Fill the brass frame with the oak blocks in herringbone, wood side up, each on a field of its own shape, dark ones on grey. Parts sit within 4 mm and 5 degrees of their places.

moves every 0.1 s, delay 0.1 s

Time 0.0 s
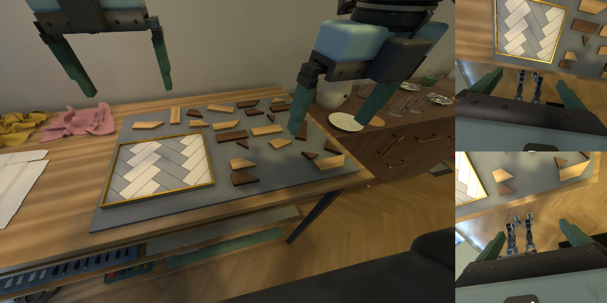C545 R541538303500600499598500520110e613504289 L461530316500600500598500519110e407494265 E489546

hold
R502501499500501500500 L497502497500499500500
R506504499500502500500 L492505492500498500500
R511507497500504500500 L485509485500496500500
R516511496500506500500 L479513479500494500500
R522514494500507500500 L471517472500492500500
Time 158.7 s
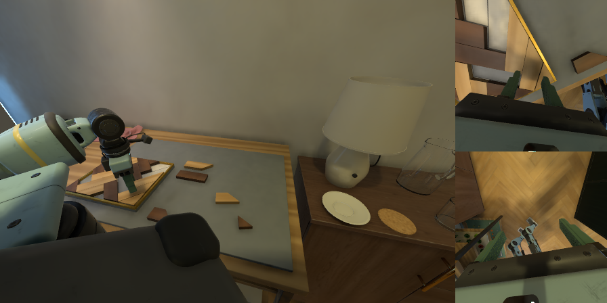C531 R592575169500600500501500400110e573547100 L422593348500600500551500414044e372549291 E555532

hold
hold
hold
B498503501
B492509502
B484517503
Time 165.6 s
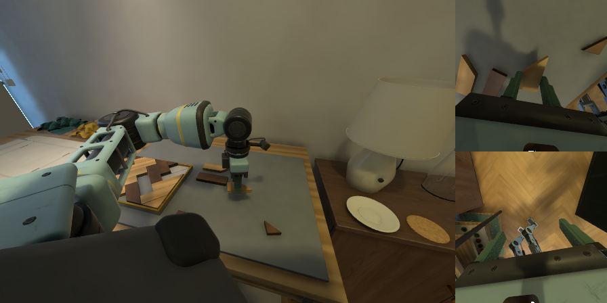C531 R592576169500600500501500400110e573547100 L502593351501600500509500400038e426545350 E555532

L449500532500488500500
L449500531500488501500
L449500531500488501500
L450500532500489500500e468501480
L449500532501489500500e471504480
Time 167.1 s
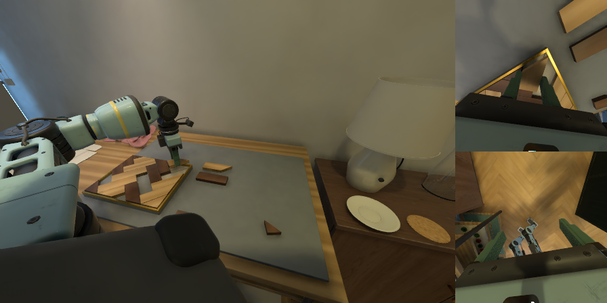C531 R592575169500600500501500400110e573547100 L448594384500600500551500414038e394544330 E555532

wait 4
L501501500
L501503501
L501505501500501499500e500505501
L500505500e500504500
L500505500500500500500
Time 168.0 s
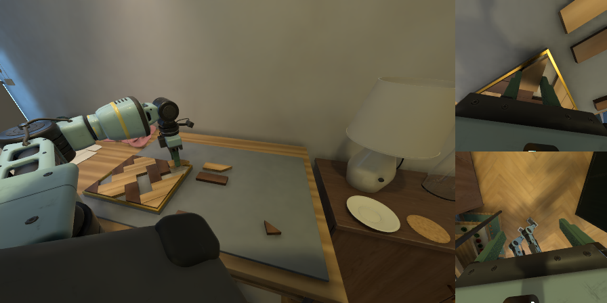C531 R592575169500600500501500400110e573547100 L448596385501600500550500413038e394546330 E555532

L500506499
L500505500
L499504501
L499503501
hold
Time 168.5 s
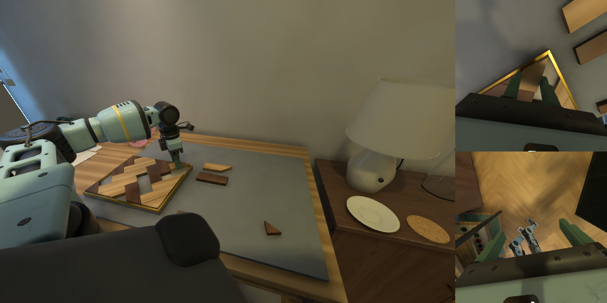C531 R592576169500600500501500400110e573547100 L448599385501600500550500413038e394546330 E555532

hold
L500500500
hold
hold
L500500500500500500510
L500500500500500500506
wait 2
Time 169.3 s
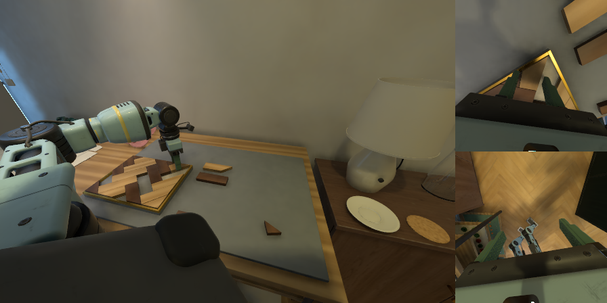C531 R592576169500600500501500400110e573547100 L448599385501600500550500413044e394546330 E555532

hold
hold
L507491501500504500509
L516483501500509500500
L528486502500515500500
L537495502500520500500
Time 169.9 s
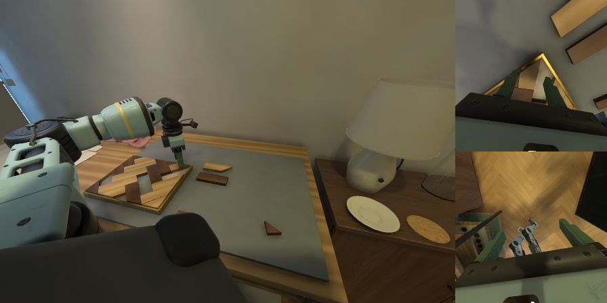C531 R592576169500600500501500400110e574547100 L455594385501600500539500408053e398545334 E555532

L546500503500525500500
L552501503500529500500
L549501503500527500500
L542501503500523500500
L532502502500518500500
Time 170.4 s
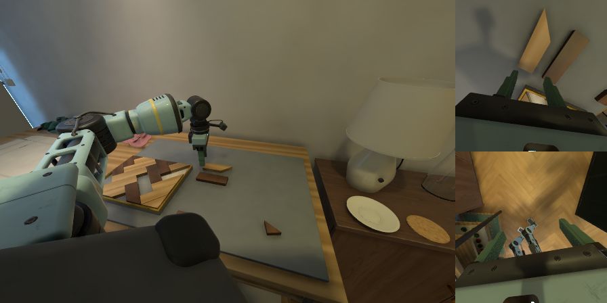C531 R592576169500600500501500400110e573547100 L480594387501600499492500400053e415545346 E555532

L524504501500513500500
L514504501500508499500
L508503501500505499500
L504502500
L502501500
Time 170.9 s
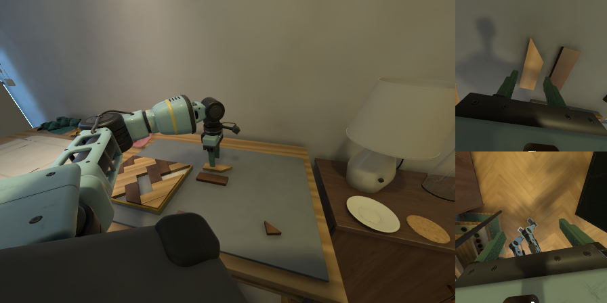C531 R592576169500600500501500400110e574547100 L487596388501600499477499403053e422546349 E555532

hold
hold
hold
L500506500501501500500
L500513500501502500500
L500516499
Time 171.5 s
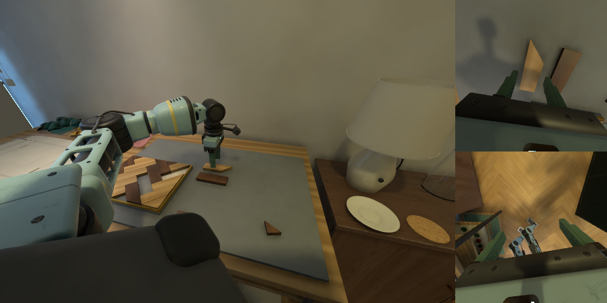C531 R592576169500600500501500400110e573547100 L488599388501600500475500403053e421546349 E555532

L500514500
L500510500
L500505500
hold
hold
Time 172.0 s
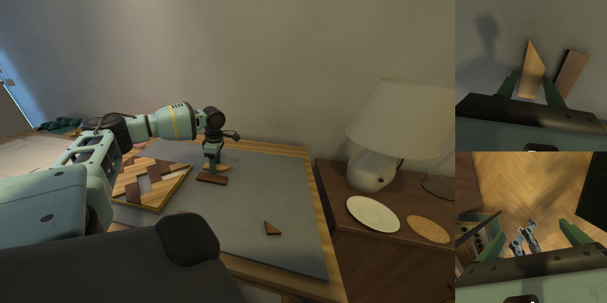C531 R592576169500600500501500400110e573547100 L488603388501600500475500403053e421547348 E555532

L500500500500500500460
L500500500500500500460
L500500500500500500460
L500500500500500500490
L500500500500500500490
L500500500500500500490
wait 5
L500492500
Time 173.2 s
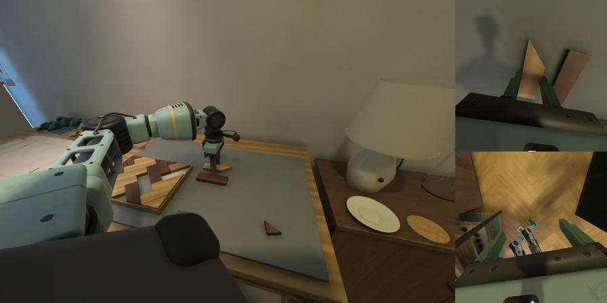C531 R592576169500600500501500400110e573547100 L488603388501600500475500403038e421547348 E555532

L499484500
L493478498500496500500
L485477494499491500500
L475483491499485500500
L465492488500480500500
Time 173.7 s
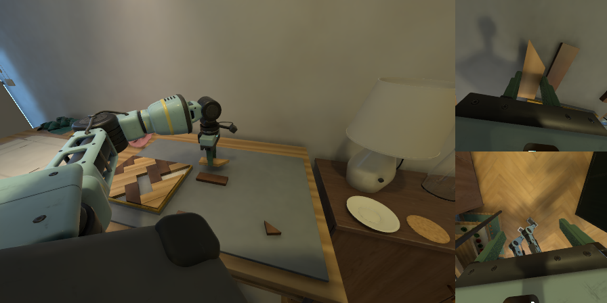C531 R592576169500600500501500400110e573547100 L481593385501600500488500401038e416545346 E555532

L454497484500474500500
Re500499500 L449499482500471500500e457502471
L452500483499473500500e462505471
L459501485499476500500
L469502489500481500500
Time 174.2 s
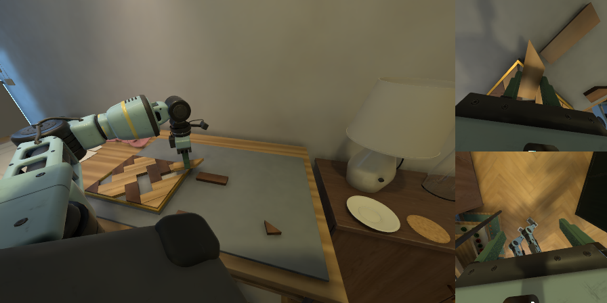C531 R592575169500600500501500400110e573546099 L457592376502600500536500407038e395546331 E555532

L477504492500486500500
L485503495500492500500
L491503497499496501500
L496502499499498501500
L499501500500499500500
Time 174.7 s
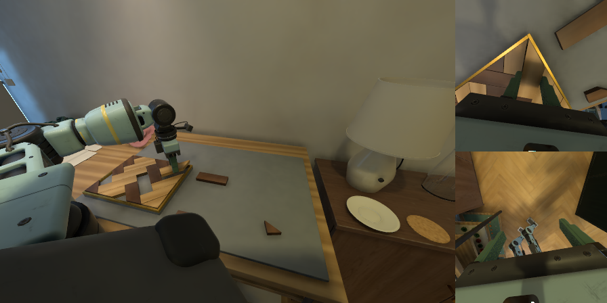C531 R592575169500600500501500400110e573546099 L449594374501600500550499413038e390546325 E555532

hold
hold
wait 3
L500501500
L500503500
L500505500
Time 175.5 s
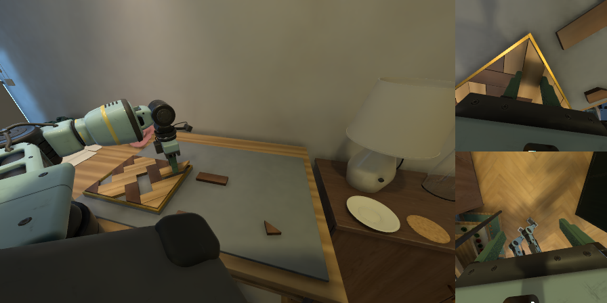C531 R592575169500600500501500400110e573546099 L449595374501600500550500413038e390545325 E555532

L500506500
L500506500
L500505500
L500505500
L500504500
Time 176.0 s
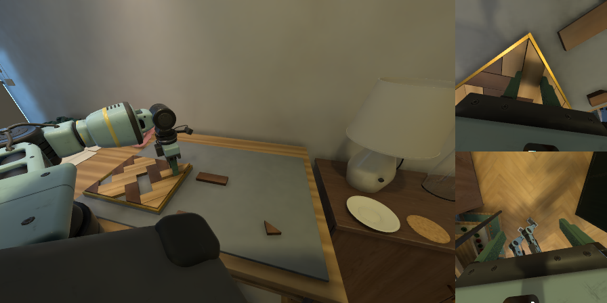C531 R592575169500600500501500400110e573546099 L449598374501600500550500413038e389545325 E555532

L500503500
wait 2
L500500500
hold
L500500500500499500510
L500500500500499500506
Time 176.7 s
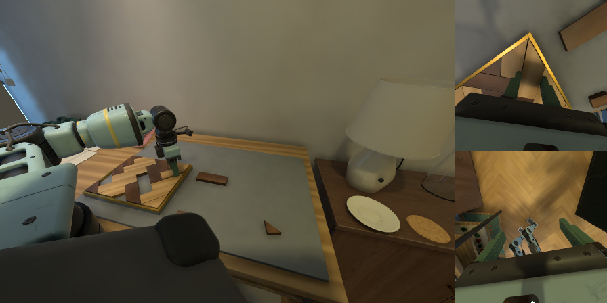C531 R592575169500600500501500400110e573546099 L449599374501600500550500414043e389545325 E555532

hold
hold
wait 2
L507490499500504500509
L515482498500509500500
L525487498500515500500
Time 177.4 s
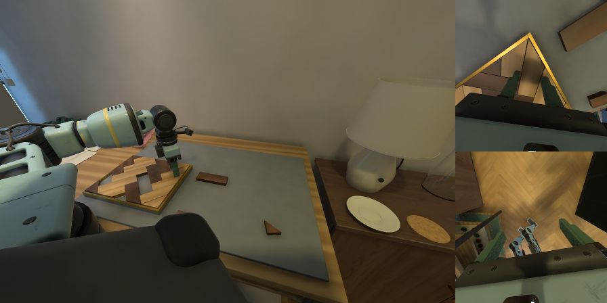C531 R592575169500600500501500400110e573546099 L451596373501600500547500412053e391545327 E555532

L533496497500520500500
L543500496500526500500
L548501495500529500500
L546501495500528500500
L539501496500524500500
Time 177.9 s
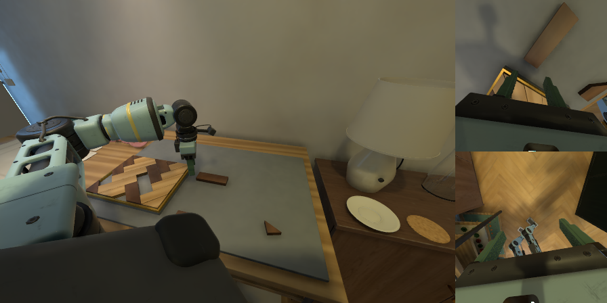C531 R592575169500600500501500400110e573546099 L472594371501600500504500400053e405545339 E555532

L530502497500518500500
L522503498500513500500
L514504499500508500500
L507504499500505499500
L503502500
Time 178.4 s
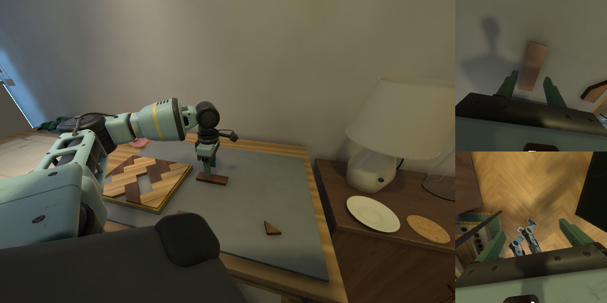C531 R592575169500600500501500400110e573546099 L485595370501600500477500403053e413545344 E555532

L501501500
hold
hold
hold
L499506500500501501500
L499512500
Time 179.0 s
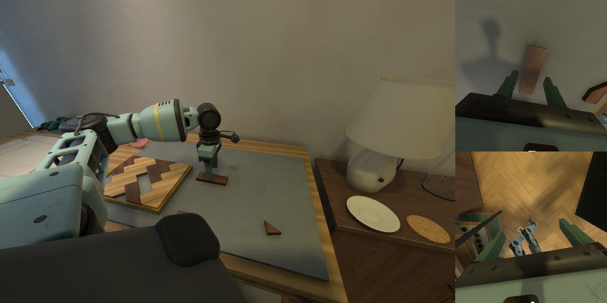C531 R592575169500600500501500400110e573546099 L486596370501600500476500403053e413546345 E555532

L500515501500501500500
L500514501
L499510500
L499505500
L500502500
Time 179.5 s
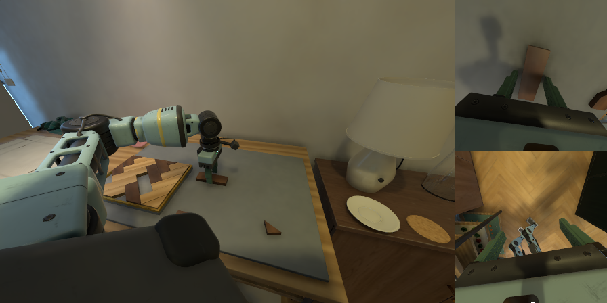C531 R592575169500600500501500400110e573546099 L485602370501600500475500403053e413546344 E555532

hold
L500500500500500500460
L500500500500500500460
L500500500500500500460
L500500500500500500490
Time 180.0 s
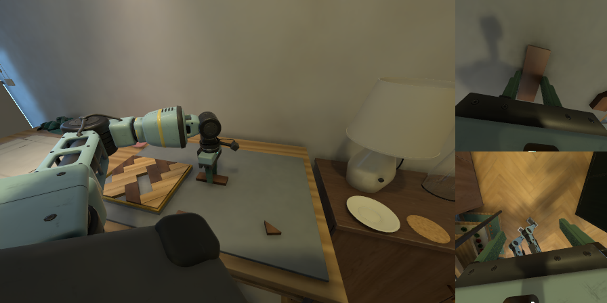C531 R592575169500600500501500400110e573546099 L485603370501600500475500403038e413546345 E555532

L500500500500500500490
L500500500500500500490
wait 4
L500492500
L499484500
L494478498500503500500
L486477497500506500500
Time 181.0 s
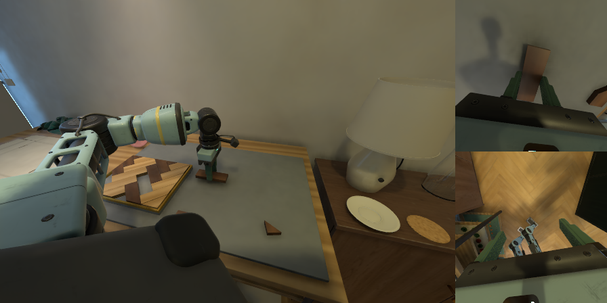C531 R592575169500600500501500400110e573546099 L484597370501600500473500404038e412545344 E555532

L475483496500509500500
L466491494500513500500e471500482
L456497492500516500500e465503475
L449499492500518500500e461504468
L447500491500520500500e462504464
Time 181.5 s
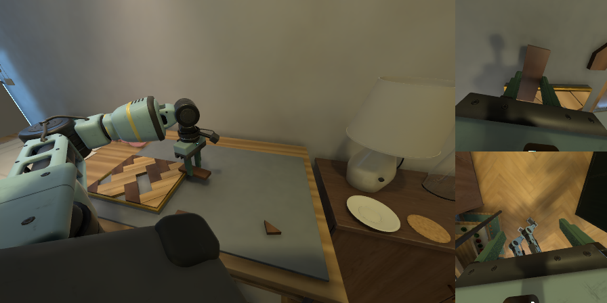C531 R592575169500600500501500400110e573546099 L464592367501600500449501414038e396546332 E555532

L448501491500520500500
L447500491500520500500
L448499491500519500500e473503460
L453500492500517501500e478505464
L460500493500515501500e484504470
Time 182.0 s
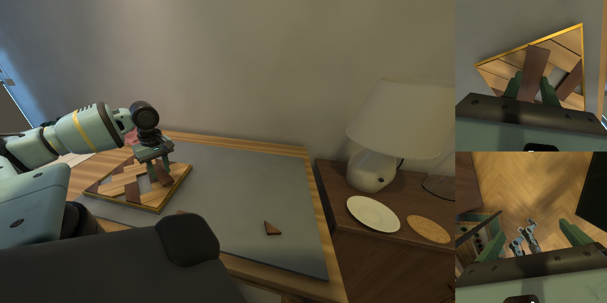C531 R592575169500600500501500400110e573546100 L436592362501600500422501437038e380547311 E555532

L470502495500512500500e489501477
L478504496500509500500e492501482
L486503498500505500500e496501490
L492503499500503500500
L496502500
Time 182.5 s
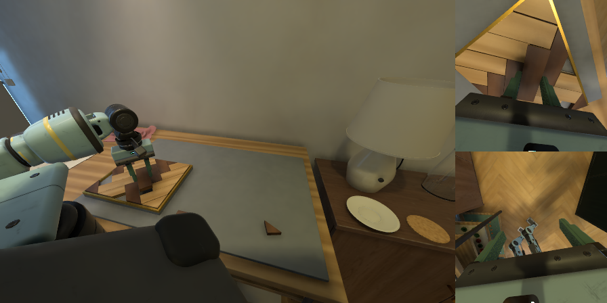C531 R592575169500600500501500400110e573546099 L426594360501600500414501449038e376549302 E555532

hold
hold
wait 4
L500501500500500501500
L501503499
L501505499500501501500
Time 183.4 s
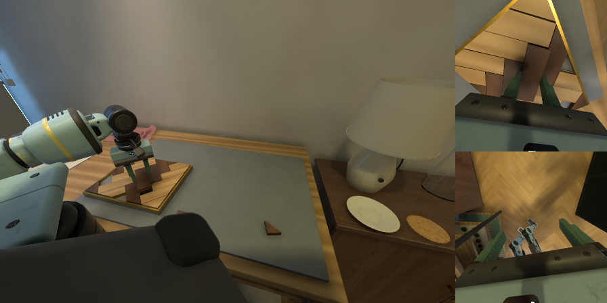C531 R592576169500600500501500400110e573546099 L425595360501600500414501449038e376549302 E555532

L500506500
L500506500
L500505500
L500505500
L500505500
